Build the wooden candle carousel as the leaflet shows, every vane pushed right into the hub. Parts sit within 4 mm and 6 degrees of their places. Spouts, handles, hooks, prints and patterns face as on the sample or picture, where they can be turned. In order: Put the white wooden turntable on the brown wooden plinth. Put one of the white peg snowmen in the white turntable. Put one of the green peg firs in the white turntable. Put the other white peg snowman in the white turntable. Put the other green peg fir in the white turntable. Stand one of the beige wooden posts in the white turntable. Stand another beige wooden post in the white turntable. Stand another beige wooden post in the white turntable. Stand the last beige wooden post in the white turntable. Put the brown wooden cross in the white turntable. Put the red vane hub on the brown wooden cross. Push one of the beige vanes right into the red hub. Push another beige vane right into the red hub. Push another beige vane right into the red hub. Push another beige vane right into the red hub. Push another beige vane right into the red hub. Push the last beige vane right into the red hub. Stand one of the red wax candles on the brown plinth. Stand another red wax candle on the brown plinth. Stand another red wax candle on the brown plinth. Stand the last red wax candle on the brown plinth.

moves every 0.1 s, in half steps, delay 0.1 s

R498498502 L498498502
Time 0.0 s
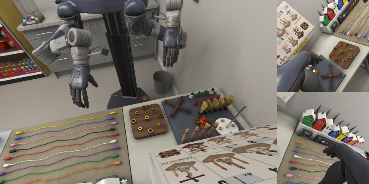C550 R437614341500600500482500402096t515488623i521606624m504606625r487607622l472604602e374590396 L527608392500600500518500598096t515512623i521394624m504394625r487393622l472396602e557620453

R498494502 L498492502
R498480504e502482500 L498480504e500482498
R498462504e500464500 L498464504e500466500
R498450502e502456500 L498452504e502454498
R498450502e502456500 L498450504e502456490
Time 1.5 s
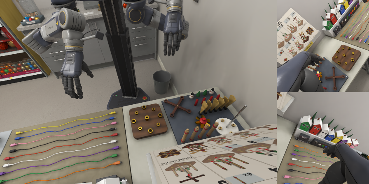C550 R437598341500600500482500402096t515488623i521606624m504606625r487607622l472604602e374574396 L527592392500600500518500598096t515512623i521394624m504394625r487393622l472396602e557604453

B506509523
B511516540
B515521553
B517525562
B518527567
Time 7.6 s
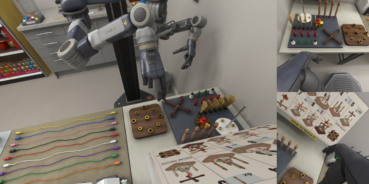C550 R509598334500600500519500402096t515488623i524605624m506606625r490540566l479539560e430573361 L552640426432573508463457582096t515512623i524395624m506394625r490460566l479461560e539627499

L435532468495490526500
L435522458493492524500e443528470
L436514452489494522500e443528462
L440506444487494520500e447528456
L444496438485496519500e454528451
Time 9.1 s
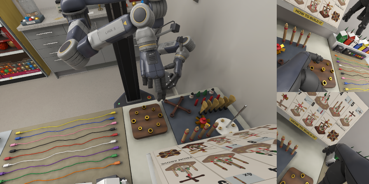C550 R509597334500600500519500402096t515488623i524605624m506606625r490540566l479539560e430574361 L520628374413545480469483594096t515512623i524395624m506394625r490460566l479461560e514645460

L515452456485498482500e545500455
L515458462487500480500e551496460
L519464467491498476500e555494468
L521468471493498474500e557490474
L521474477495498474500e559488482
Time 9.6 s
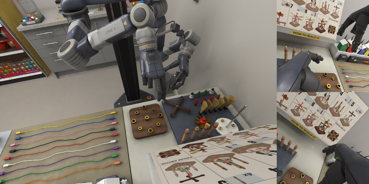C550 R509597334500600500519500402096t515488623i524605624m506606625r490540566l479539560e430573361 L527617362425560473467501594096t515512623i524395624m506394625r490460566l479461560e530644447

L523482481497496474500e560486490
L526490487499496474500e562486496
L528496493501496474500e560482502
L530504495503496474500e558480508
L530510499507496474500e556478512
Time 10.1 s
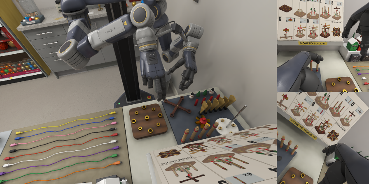C550 R509598334500600500519500402096t515488623i524605624m506606625r490540566l479539560e430573361 L535615358443577471465509593096t515512623i524395624m506394625r490460566l479461560e546639446

L530514503507496476500e555476516
L532516507509496478500e551476522
L532522511509494478500e547476524
L533524515511494480500e543476527
L533526517511496482500e539476527
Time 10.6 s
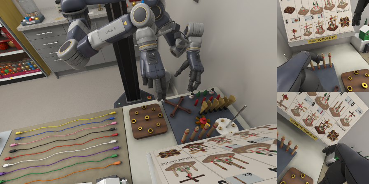C550 R509598334500600500519500402096t515488623i524605624m506606625r490540566l479539560e430574361 L545622360462589476463509592096t515512623i524395624m506394625r490460566l479461560e559633453

L533526519511496482500e535476527
L529528521511496484500e531476527
L527526521512496486500e527476527
L527524521512496488500e523478525
L523522521510496488500e521480521
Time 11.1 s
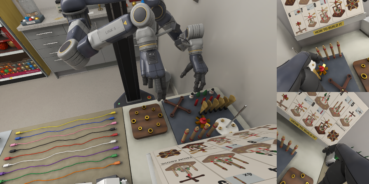C550 R510597334500600500519500402096t515488623i524605624m506606625r490540566l479539560e430573361 L554629365475595484460505592096t515512623i524395624m506394625r490460566l479461560e565628459

L519520519508496490500e517484519
L517518519508496492500e515484518
L515516518508498494500e512486514
L510512514506498496500e508488510
L506508510504498496500e506492508
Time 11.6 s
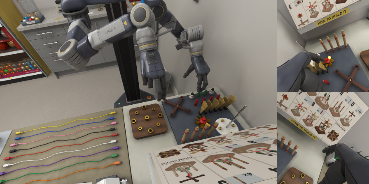C550 R509598334500600500519500402096t515488623i524605624m506606625r490540566l479539560e430574361 L560634370483598491458501591096t515512623i524395624m506394625r490460566l479461560e570624465

L504504508
hold
hold
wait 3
L496498504
hold
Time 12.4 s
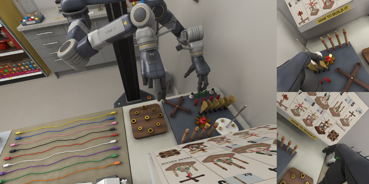C550 R509598334500600500519500402096t515488623i524605624m506606625r490540566l479539560e430573361 L561635371484598492457500590096t515512623i524395624m506394625r490460566l479461560e570623467

hold
hold
R488502500500496500500t500507501i500490501m500492500 L502486496t500493501i500510501m500508500
R474504501500492500500t500512501i500485501m500488500 L510470492t500488501i500515501m500512500
R450510500500488500500t500512501i500486500m500488500 L521446481500498502500t500488501i500514500m500512500
R428516498500484500500t500513500i500489500m500488500 L531426473t500487500i500511500m500512500e553446454
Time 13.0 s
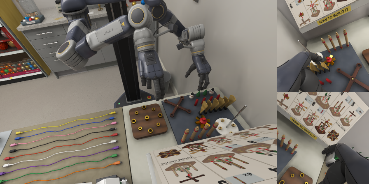C550 R507598334499600500522500402089t515494624i524596626m506599625r490540566l479539560e427575361 L562632370484598492457500590088t515506624i524404626m506401625r490460566l479461560e572621465

R412520495500482498500t500512500i500488500m500488500 L539414465498498502500t500488500i500512500m500512500e554434448
R404522495500480498500t500513500i500487500m500488500 L547412458498496502500t500487500i500513500m500512500e546432446
R400524497500478500500t500512500i500488500m500488500 L558426448498496504500t500488500i500512500m500512500e534438447
R400524497500478500500t500511500i500488500m500488500 L568446440496496504500t500489500i500512500m500512500e524448449
R402524497500478500500t500510500i500488500m500488500 L576472436496494504500t500490500i500512500m500512500e515462454
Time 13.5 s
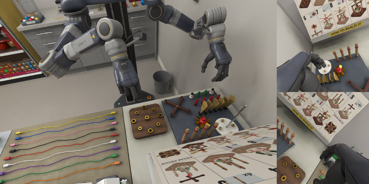C550 R484604332500600499539499408051t515513624i524577625m506581625r490540566l479539560e401584362 L574612359481598491455499589051t515487624i524423625m506419625r490460566l479461560e585605452

R402524495502478500500t500509500i500495500m500488500 L580494433496492504500t500491500i500505500m500512500e507474454
R402522495502478500500t500510500i500494500m500495500 L578524437496490504500t500490500i500505500m500505500e499490460
R404522495500478500500t500508500m500495500 L570550444496490502500t500497500i500503500m500505500
R410520497500480500500t500504500m500496500e432528556 L559576458498492502500t500496500
R420518499500482500500m500498499 L549592470498494500500
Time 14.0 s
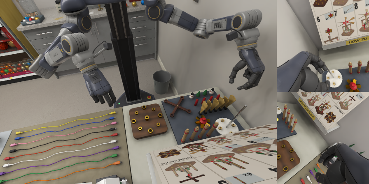C550 R458610331501600500557499418023t515528625i524565626m506567625r490540566l479539560e377595375 L595613341477597487449499586024t515473624i524435626m506433625r490460566l479461560e586599440

R444514500500486502500t501507498i499496499m500496498r500500498l500501498 L541602479498494500500t501491498i499504499m500504498r500500498l500499498
R468508499500490500500t500502499i500499499m500499499r500500499l500500499 L537606483t500498499i500501499m500502499r501500500l500500499
R486502500t500506498i499497499m500497499r500500499l500500499 L534610485498498500500t500499500i500499500m501500500r500500501e480530489
Rt500507498i500497499m500496499r500500497l500500497 L528608485498500500500t499503501r500500501l500500501e481524485
Rl501500497 L517600483498502500500m500499501e479522477
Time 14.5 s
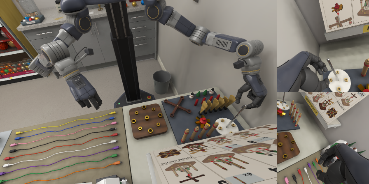C550 R445614330501600500566499425013t515534623i523561624m506562624r490540565l479539559e368600385 L607643333476596485446499584018t515469624i524437625m506437625r490460566l479461559e580608436

Rt500504499m500498500r500500497l501501497 L505590484498504500500e479518473
Rt499492502i500505501m500504502r500500502l500500502 L493560484
Rt499491503r500500502l500500502 L484532489500502498500
L486510494
Rr500500502l500500502
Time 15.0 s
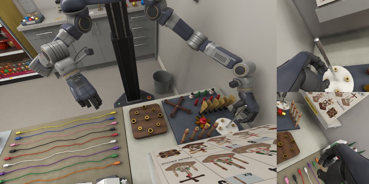C550 R445614330501600500566500425016t515532624i523563625m506563625r490540564l479539558e368600385 L607660329475596486448499586020t515471624i524436625m506436625r490460566l479461560e576611431

L498498502
hold
hold
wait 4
L490504498
L480510495498500502500
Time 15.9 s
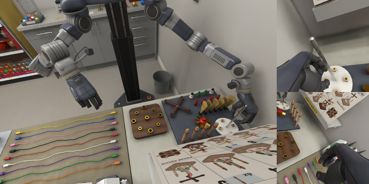C550 R445614330501600500566500425019t515530625i523564625m506563625r490540566l478539560e368600384 L606660328475596486448500585020t515471624i524436625m506436625r490460566l479461560e576612431

R496500502 L476512493
L480512493
L486506494
hold
hold
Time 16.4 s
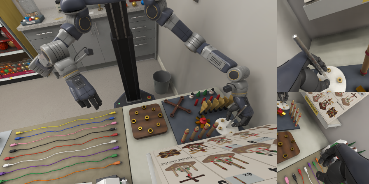C550 R445614330501600500566500425019t515530625i523564625m506563625r490540566l478539560e368600385 L602663326474595485448500585020t515471624i524436625m506436625r490460566l479461560e574613430

Lt500496500i500504500m500504500
Lt500495500i500505500m500505500
Lt500495500i500505500m500505500
Lt500495500i500505500m500505500
Lt500496500i500505500m500505500
Lt500496500i500505500m500506500
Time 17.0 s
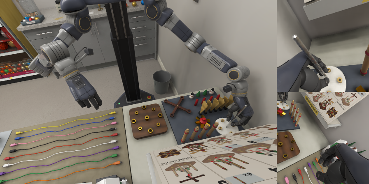C550 R445614330501600500566500425019t515530625i523564625m506563625r490540566l478539560e368600385 L602663327474595485448500585007t515464624i524442625m506443626r490460566l479461560e574613430

Lt500496500i500505500m500506500
Lt500495500i500505500
Lt500496499i499502499m500501499
Lt501493497i499503498m500502497r500500497l500500497
R500498502 Ll501500497
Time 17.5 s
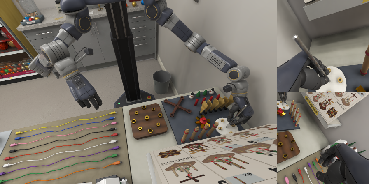C550 R445614330501600500566500425019t515530625i523564625m506563625r490540566l478539560e368600385 L602663327474595485448500585000t515462625i524446626m506447626r490460566l479461560e574613430

Lt501492498i499505499m500506498r500500497
Lt500494499m500506499r500500497l501499498
Lr500500497l500500498
Lt500493498l500500498
L498498502t500492498r500499498l500499498
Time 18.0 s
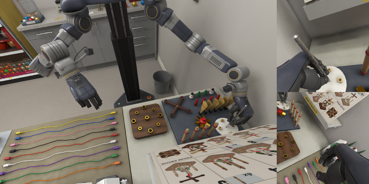C550 R445614330501600500566500425019t515530625i523564625m506563625r490540566l478539560e368600385 L602663327475595485448500585000t515462625i524447626m506447626r490460562l479460556e574613430

L498486502
L498472502
L496452502500496500500
L492434504500494500500t501492497r499499499
L482416509500492500500t501491497i499505498l500500499
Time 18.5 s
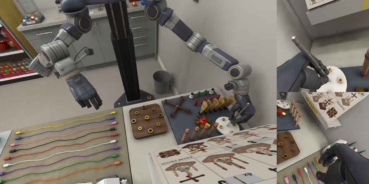C550 R445614330501600500566500425019t515530625i523564625m506563625r490540566l478539560e368600385 L602656327475596485447500585000t515461625i524447626m507448626r490459560l479459554e576611432

L470404513500490500500r500499498e521480515
L457402517500490500500e521478515
L447408520500490500500e514482510
L437414518e510484502
L427420518e508484496
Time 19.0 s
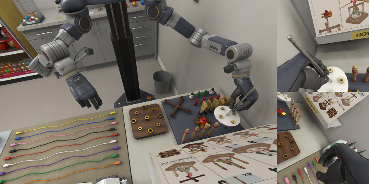C550 R445614330501600500566500425019t515530625i523564625m506563625r490540566l478539560e368600385 L593634330477596482440500580000t515461625i524447626m507448626r490458558l478459553e580608435

L419428519e508482492
L412438517e504484486
L404450515500506502500e499488478
L400458511500508502500e497488472
L398470511502506500500e493492468
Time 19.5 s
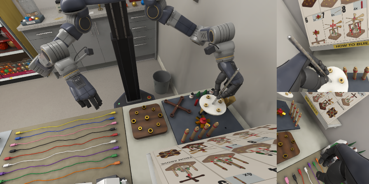C550 R445614330501600500566500425019t515530625i523564625m506563625r490540566l478539560e368600385 L571616334477596482440500580000t515461625i524447626m507448626r490458558l478459553e581604434

L394482511502506500500e491494466
L392496511500506500500e485502466
L394508513500506500500e481508467
L396520513500506502500e477512467
L398530515e473518469
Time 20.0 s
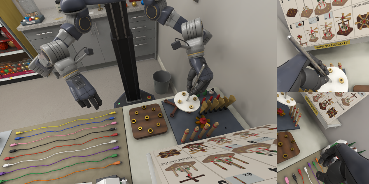C550 R445614330501600500566500425019t515530625i523564625m506563625r490540566l478539560e368600384 L540614337476596484445500583000t515461625i524447626m507448626r490458558l478459553e577605423

L404540515e469522471
L408548515500504500500e465526475
L410556515e463530479
L414562515502502502500e461532481
L420568515502502502500e462532485
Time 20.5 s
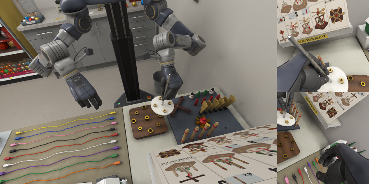C550 R445614330501600500566500425019t515530625i523564625m506563625r490540566l478539560e368600385 L514627341475596485447500585000t515461625i525447626m507448626r490458558l478459553e567612417

L426570514e464532491
L438574514e468532501
L454572511500502500500e474532509
L476556507e484524513
L494536504e494514512
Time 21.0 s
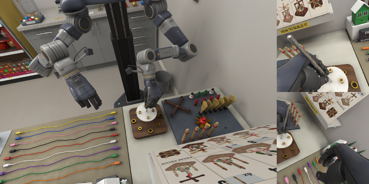C550 R445614330501600500566500425019t515530625i523564625m506563625r490540566l478539560e368600385 L498647344474596486448499586000t515461625i525447626m507448626r490458558l478459553e559620418

L500516502e498506508
Le500502502
hold
hold
hold
hold
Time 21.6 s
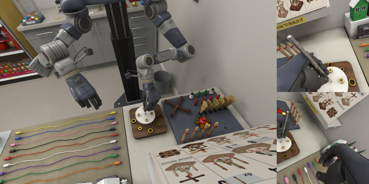C550 R445614330501600500566500425019t515530625i523564625m506563625r490540566l478539560e368600385 L497650344474596486448499586000t515461625i525447626m507448626r490458558l478459553e559621419

L502498502
L504498502
hold
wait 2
L500500504498500496500
L500500504496500492500
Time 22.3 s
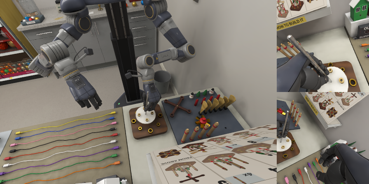C550 R445614330501600500566500425019t515530625i523564625m506563625r490540566l478539560e368600385 L498650344475596486448499586000t515461625i525447626m507448626r490458558l478459553e559621419

L498502504496500488500
L498504502496500488500
L498504502498500492500
L500504502498500496500
L502506502
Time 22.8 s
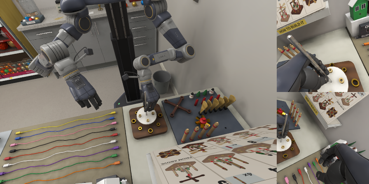C550 R445614330501600500566500425019t515530625i523564625m506563625r490540566l478539560e368600385 L498651344483597483449506586000t515461625i525447626m507448626r490458558l478459553e558621417

L502510504
L500512504
L500510502
L500508502
L500506502e502496496
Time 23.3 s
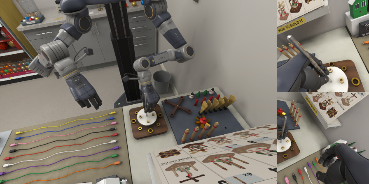C550 R445614330501600500566500425019t515530625i523564625m506563625r490540566l478539560e368600385 L498655344483597482449507586000t515461625i525447626m507448626r490458558l478459553e558622419

hold
hold
Lt501493498m500503498
Lt500498499i499501499m500501499
Lt500501500i500499500m500499500
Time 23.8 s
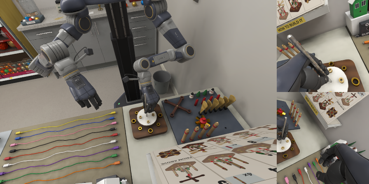C550 R445614330501600500566500425019t515530625i523564625m506563625r490540566l478539560e368600384 L498655344483597482449507585000t515461625i525447626m507448626r490458558l478459553e558622418

Lt500502500i500498500m500498500
Lt500503500i500497500m500496500
Lt500505500i500496500m500495500
Lt500508500i501488500m500488500r500500502l500500502
Lt500506500i499492500m500491500l500500503
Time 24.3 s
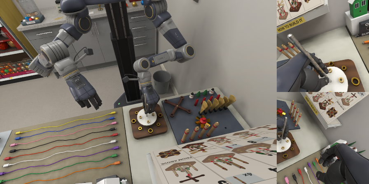C550 R445614330501600500566500425019t515530625i523564625m506563625r490540566l478539560e368600384 L498655344483597482449507586008t515466625i525443626m507443626r490458558l478459553e558622418

Lr500502506l500501503
Lm500499500l500500503
Lr500501504l500500502
Li500501500r500500502l500500502
Lr500500502
hold
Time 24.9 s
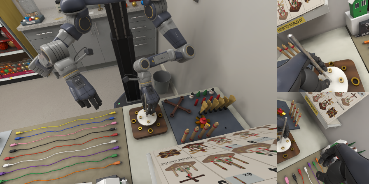C550 R445614330501600500566500425019t515530625i523564625m506563625r490540566l478539560e368600384 L498655344483597482449507586019t515471625i524436626m507436626r490460565l478460558e558622418

Rt500501500i500501500 L502498502l501501502
R504498504502502498500i500499500 L510494508
R512496506504504494500 L518490513l501501501
R536492511508510486500 L529486519500504498500
R561488518511514480500 L537484523500508498500
R577488522513516476500e533510479 L553486528502518496500e552482548
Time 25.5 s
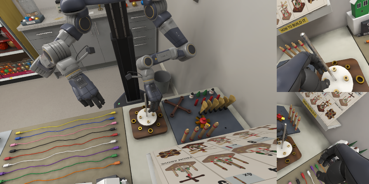C550 R452612332511599505561498420017t515531625i523563625m506563625r490540566l478539560e371601382 L504652347484597482451507587019t515471625i524436626m507436626r490460566l479461559e563621423

R581492523515518473500e535514483 L565490534502528494500e566470566
R579496523515518471500e538522487 L573492536502534492500e571460578
R577498522515518471500 L575494538502536492500e569450584
R575500522515518471500 L575494540502536492500e565438584
R575502522515518471500 L575494540502534492500e559426582
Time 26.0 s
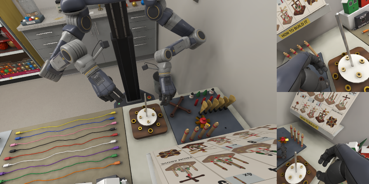C550 R475611338537591515545496411017t515531625i523563625m506563625r490540566l478539560e381607379 L523651357486598489480509598019t515471625i524436626m507436626r490460566l479461559e581609444

R581502523515518473500 L575496538502534492500e550416576
R583502525515516473500 L575498538502536492500e544402569
R567510522513514476500 L575500540502538492500e536388555
R542520515509512482500 L573500538502536494500e527380539
R520522507506508488500 L565502534500532494500e517384521
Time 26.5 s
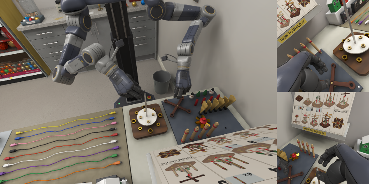C550 R495613343559578520532500405017t515531625i523563625m506563625r490540566l478539560e392616380 L544651367491599494514507599019t515471625i524436626m507436626r490460566l479461559e592582462

R504520502 L557506530500528494500e508404506
R496514500 L557512528502526494500e501456516
R496508502502500498500 L563520530502526494500e493520540
L563524534500526494500
R498498502500500500500 L559534534500528494500
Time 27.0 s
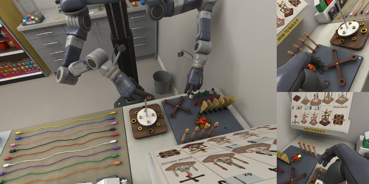C550 R496617343562576520530500405017t515531625i523563625m506563625r490540566l478539560e392619383 L562655376495600497538505592019t515471625i524436626m507436626r490460566l479461559e591576471

R498498502 L555546532500530494500
L537546523500524494500
L514536510500514496500
L502520504500508498500e502508490
Le504496492
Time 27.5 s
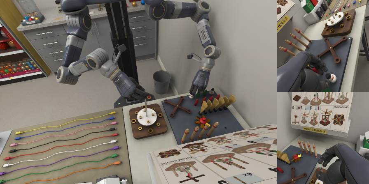C550 R496617343562576520530500405017t515531625i523563625m506563625r490540566l478539560e392619383 L571665380498600497554504584019t515471625i524436626m507436626r490460566l479461559e588588474

hold
hold
hold
L498498500
hold
L496498500
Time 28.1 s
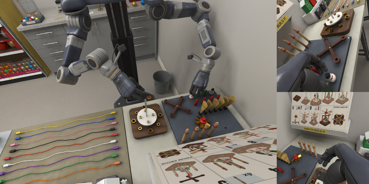C550 R496617343562576520530500405017t515531625i523563625m506563625r490540566l478539560e392619383 L571665380498600497554504584019t515471625i524436626m507436626r490460566l479461559e589587474

L496498500
hold
hold
L496504500
L496508500502498498500
L496512500
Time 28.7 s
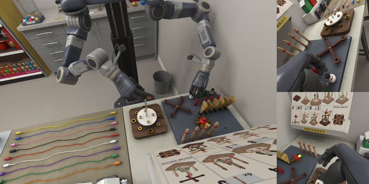C550 R496617343562576520530500405017t515531625i523563625m506563625r490540566l478539560e392619383 L570666380498600497554503584019t515471625i524436626m507436626r490460566l479461559e589587474

L498510500
L498506502
hold
L498498502
Lt500495500i500506500m500505500
Lt500494500m500506500
